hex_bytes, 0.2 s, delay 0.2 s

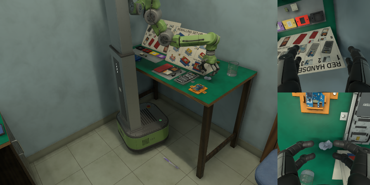R 438 729 1314, -1 100 -1, -68 0 74, 45, tips 18 -30 131, 18 30 131, -18 30 131, -18 -30 131. L 63 499 2135, 0 100 0, -42 0 91, 126, tips 18 74 147, 18 -74 147, -18 -74 147, -18 74 147. Base. Camera 1585, -4 54 84, 100 8 0

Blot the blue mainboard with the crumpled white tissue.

800800800800800800A488008008008008008008008008008008008008057FF7FE800800800000800800800800800800800800800800800800800800800
